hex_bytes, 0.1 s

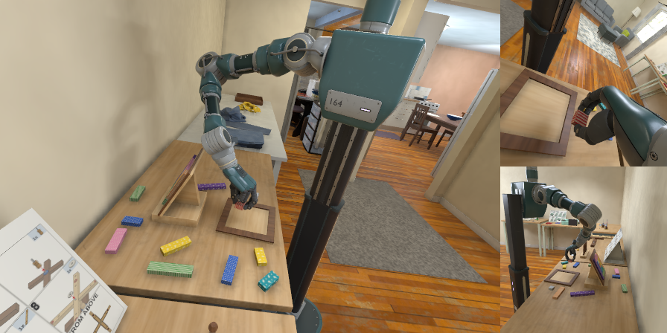R 42 453 635, 0 100 1, 94 1 -35, 25, tips 15 28 124, 24 67 125, 6 68 125, -10 42 56, -22 41 51. Base. Camera 577, 7 44 89, 99 -16 0

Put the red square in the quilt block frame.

8DD8578A68017FD778E4D800800800800800800800800800800800800800800800800800800
